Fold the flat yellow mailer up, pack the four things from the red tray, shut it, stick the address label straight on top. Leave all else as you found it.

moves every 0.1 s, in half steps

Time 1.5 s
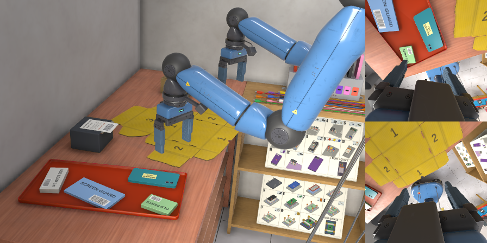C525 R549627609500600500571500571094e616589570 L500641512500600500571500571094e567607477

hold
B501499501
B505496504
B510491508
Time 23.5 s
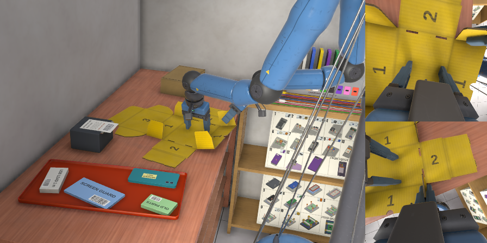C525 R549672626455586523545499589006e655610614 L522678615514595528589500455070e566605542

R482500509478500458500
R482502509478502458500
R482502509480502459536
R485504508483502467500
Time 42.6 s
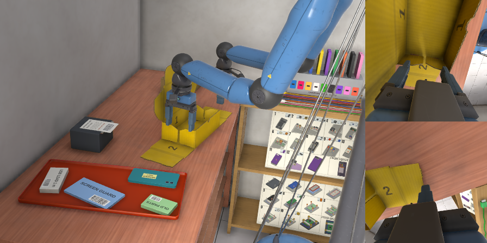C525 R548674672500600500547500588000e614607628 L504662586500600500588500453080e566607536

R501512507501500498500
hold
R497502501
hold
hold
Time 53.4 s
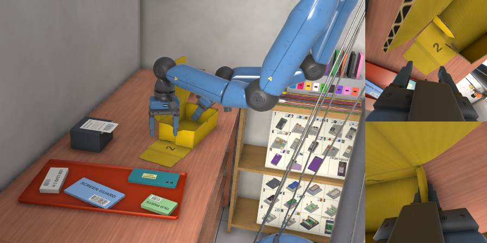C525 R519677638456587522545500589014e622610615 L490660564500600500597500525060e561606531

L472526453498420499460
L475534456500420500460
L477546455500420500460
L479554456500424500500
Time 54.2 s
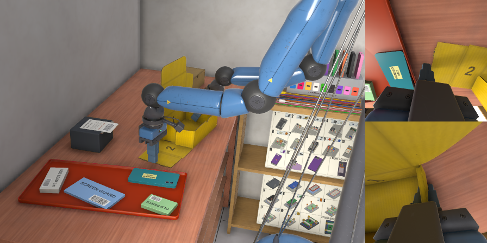C525 R519677638456587522545500589014e622610615 L483676547500600500545500589000e558606526

hold
hold
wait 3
L494504504
L493506505
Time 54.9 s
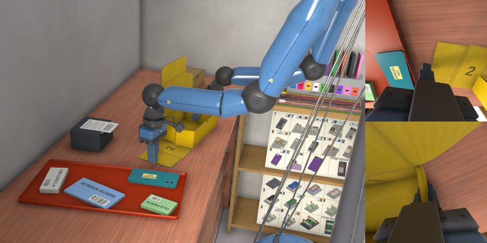C525 R519677638456587522545500589014e622610615 L483676548499600500545500589000e558606526

L493506505
hold
hold
L495520502499498497500
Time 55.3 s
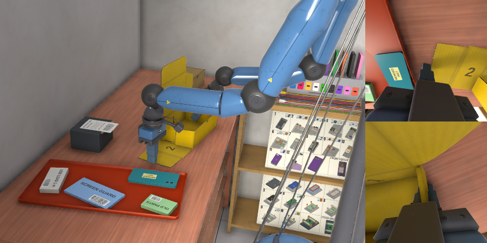C525 R519677638456587522545500589014e622610615 L482676548499600500545500589000e558606526

L493532501
L495524506
L500512513
L504510520
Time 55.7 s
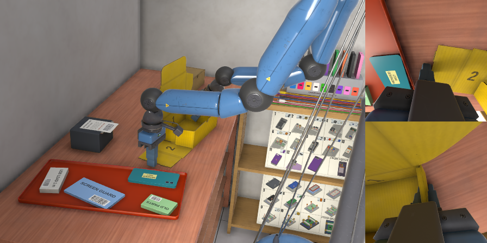C525 R519677638456587522545500589014e622610615 L482680548500600500544500590000e556605527

L505508522
L505504518
L502494514504500497500
L503476517512500493500
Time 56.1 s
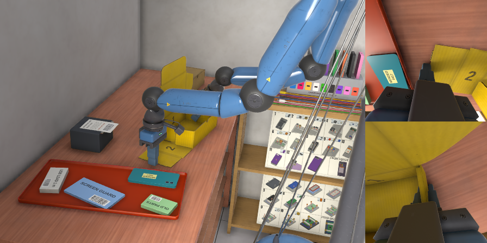C525 R519677638457587522545500589014e622610615 L483679550500600500544500590000e557605527

L506462523521500488500
L513456533536500480500
L518456545551500474500
L526466560557500470500
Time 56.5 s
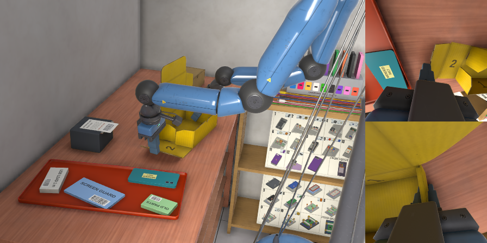C525 R519677639457587522545500589014e621610615 L485669554511596524542473587000e555605524

L532480571554502471500
L531498573539500479500
L526512566521500488500
L516534544500500500500
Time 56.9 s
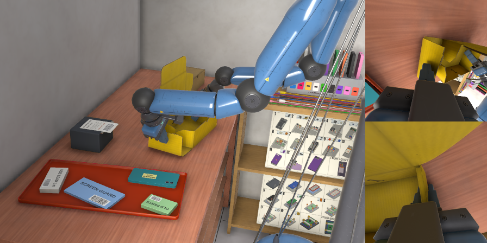C525 R519677639457587522545500589014e622610615 L492667569525583550536444574000e553604524

L505548518482500509500
L491548487465500516500
L479544465454500522500
L478538467451500523500
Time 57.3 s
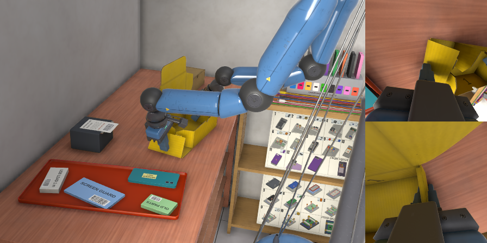C525 R519677639457587522545500589014e622610615 L492675568517592534541462583000e557605527

L486532484454500522500
L495520502468500515500
L500508513485500508500
L502506514
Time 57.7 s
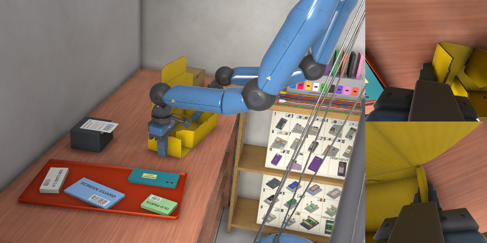C525 R519677639457587522545500589014e621610615 L490680565503600506544493590000e559606530

L503506512
L501506512
hold
hold
L501506512504500497500
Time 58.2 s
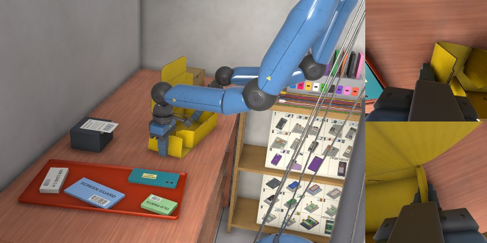C525 R519677639457587522545500589014e622610615 L491680566503600505544494590000e559606530

L501502512507500495500
L502492514516500490500
L503478517524500487500
L506468521535500484500
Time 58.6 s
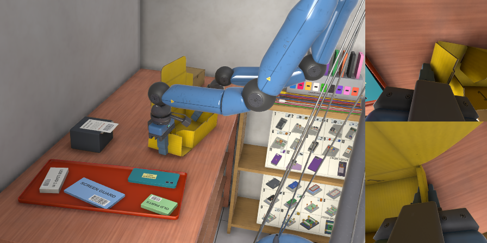C525 R519677639457587522545500589014e622610615 L491678566507599512544486589000e559606529

L509466527541500480500
L510468529542500478500
L510472529541498480540
L508484524533498487540
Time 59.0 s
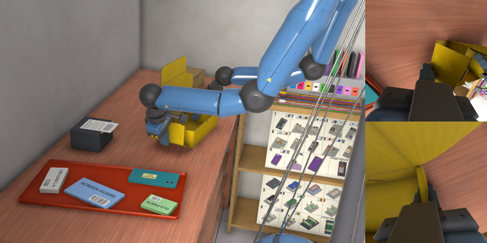C525 R519677639457587522545500589014e622610615 L493669570520588542539453579000e556605526

L501494516523496494540
L498498508520496496540
L497494505519494498540
L497482505514496498527
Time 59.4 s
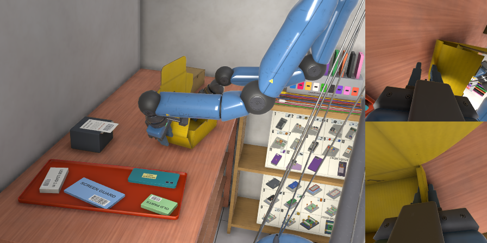C525 R519677639456587522545500589014e622610616 L494668572521580556535440572033e558606524

L497468505511496501500
L501462516506496501500
L510468529504498500500
L516484544
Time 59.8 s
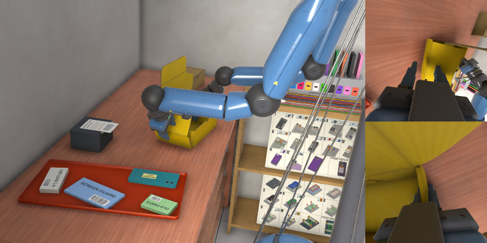C525 R519677639457587522545500589014e622610615 L495661574519577561534437569046e561607523

L521498553499498502500
L520506554493496505500
L518508549486496511500
L511512537478498518500
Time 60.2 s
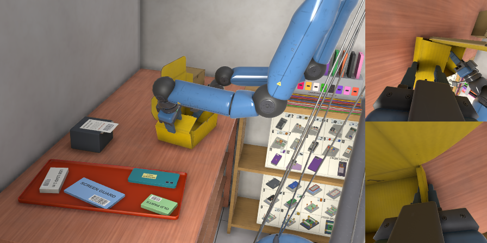C525 R519677639457587522545500589014e621610615 L500659586513581557536442573046e567609525

L504516524470498521500
L495520515464496527500
L489524513464494533500
L484530510469494541500
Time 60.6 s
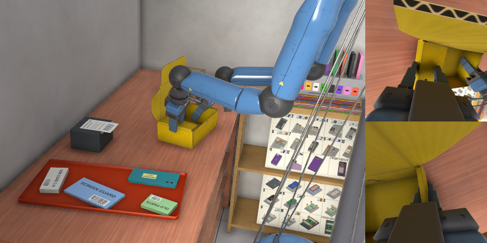C525 R519677639457587522545500589014e621610615 L501663589494594535543471586046e572609527

L480534510474494543500
L478538509484496541500
L478544505491498536466
L478542500494498526500
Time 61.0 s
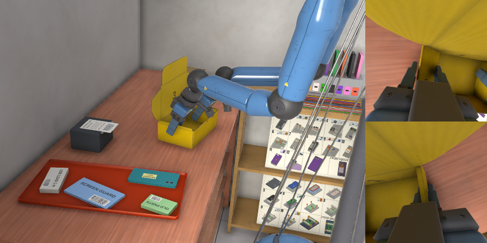C525 R519677639457587522545500589014e621610615 L498669591464591522545496589046e578610526

L479530497498498517500
L483522494502498510500
L484522492
L487528500501500503500
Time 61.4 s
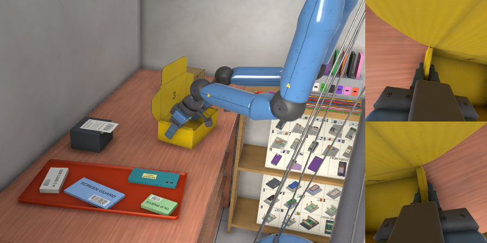C525 R519677639457587522545500589014e621610616 L495673590456587522544499590015e579611525

L487538500
L490540502
L493538501499500497497
L493534501
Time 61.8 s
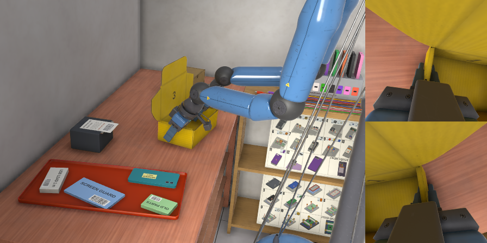C525 R519677639457587522545500589014e621610616 L494676590455586522544500590014e578610526

hold
hold
hold
hold
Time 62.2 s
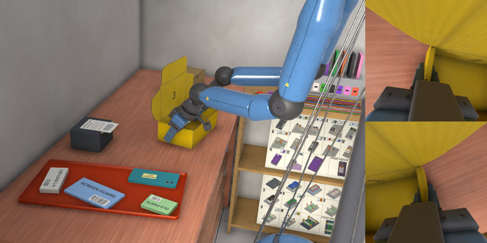C525 R519677639457587522545500589014e621610616 L494677590456587522544500590014e578610526

hold
hold
L492532503
L492538503
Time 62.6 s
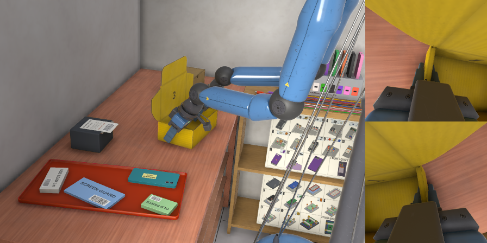C525 R519677639457587522545500589014e621610616 L494677590456587522544500590014e578610526

L492544503500500500496
L492550503500500500509
L492554503
L490558502
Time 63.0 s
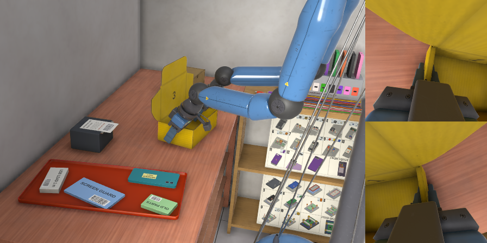C525 R519677639457587522545500589014e620610616 L494677590457588521544500590013e577610527

hold
R489508504499500497500 L488508505498500499500
hold
hold
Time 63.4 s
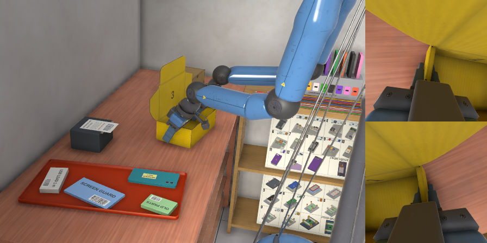C525 R518677640458588522545499589014e620610616 L492677591458589520545501589014e577611527

R500508500 L500510500
R503508499501500503500
hold
hold
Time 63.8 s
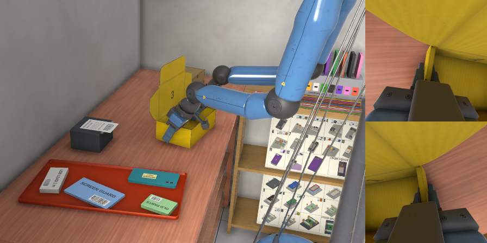C525 R518677639458588522545499589014e619610616 L492677591458589520545501590014e576610528

hold
hold
hold
R501502498501500503521 L501504498502500501521
R501494498 L503494499
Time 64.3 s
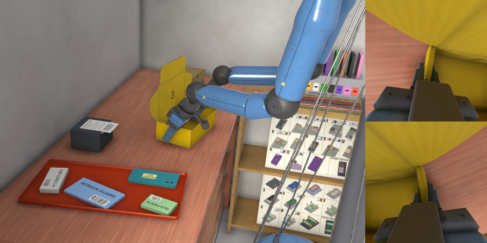C525 R518677639458588522545499589014e620610616 L493677590459589520545500589014e576610527

R500478500 L501480498
R500464500 L500464500
R501450498 L501444498
R502438501498500499500 L500428496
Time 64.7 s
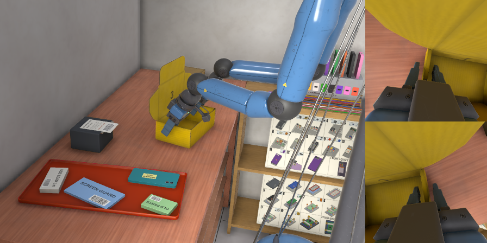C525 R518668639457588522545500589035e622610615 L493667590458588521545500589035e578611526

R501422512497500496500 L494418477
R500416527495500491500 L486418455
R499432557491500482500 L476446422499498497500
R499456589488500474500 L468476393496496494500
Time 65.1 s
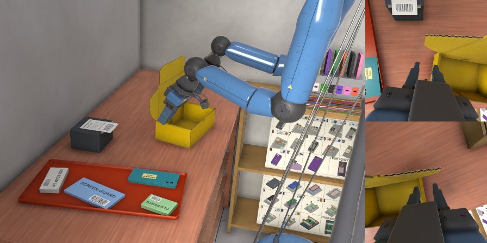C525 R518653646464591518545500589035e617609618 L490653580458588521544500590035e580611523

R496474607485500471500 L462494381495496488500
R498484613484502470500 L463500380494496481540
R500488614484502470500 L461502379489494477540
R500488609485500471500 L463504380488492474540
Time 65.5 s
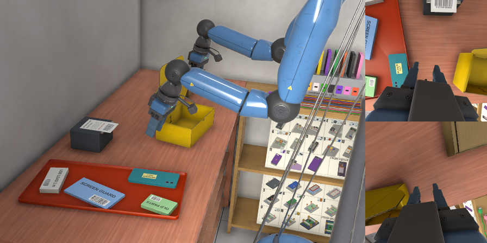C525 R518648673488599505546501589035e598600632 L481652550471595514541499591046e575611521

R500486600489500477500 L464512378488490474540
R501486585492500485500 L464522378488492474540
R501492552495500491500 L465532380488492474500
R500496522 L466538383490492475500
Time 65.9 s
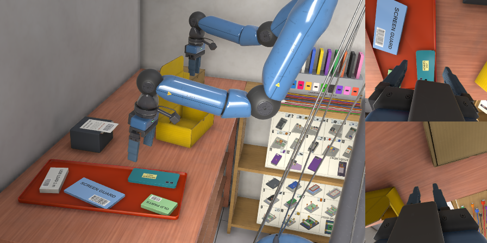C525 R517646689499600499545501589035e586588646 L473657524490599505535499594093e561607519

R502498505501500498500 L466538383492494480500
R500500500 L468530388492496485500
L474510412
L481490439
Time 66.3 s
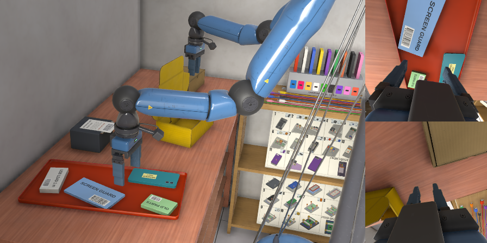C525 R517646689499600500545500589035e585588646 L467662503499600501532499595093e548602513

L491488469
L498492490
hold
hold
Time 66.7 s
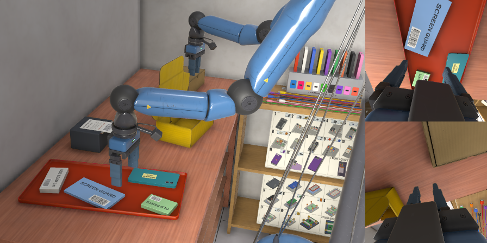C525 R517646689499600500545501589035e585588646 L467660500499600501532499595093e546601511

hold
hold
hold
L501498498
R503498499 L504498497
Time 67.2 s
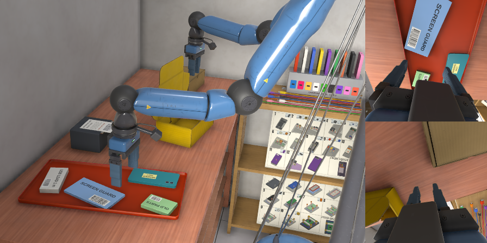C525 R517646689499600500545501589035e585588646 L466660500499600501532500595093e546601511

R504498497 L504496495
hold
hold
hold
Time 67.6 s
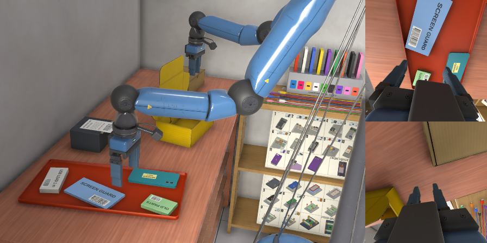C525 R518646689499600500545501589035e586588646 L467660499499600501532500595093e547601511

B500503498
R502500501 B498511491
L501500498 B497523481
B495534472
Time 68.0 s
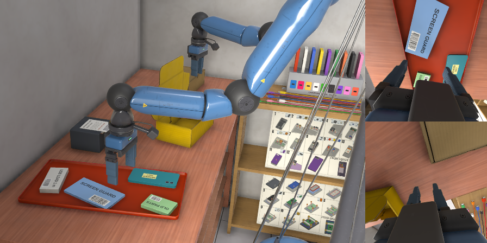C525 R521646688499600499549501587035e587588643 L463659501499600500536500593093e544601509

B495541466
L497504492501500498500 B494545463
B495545462
B495541465
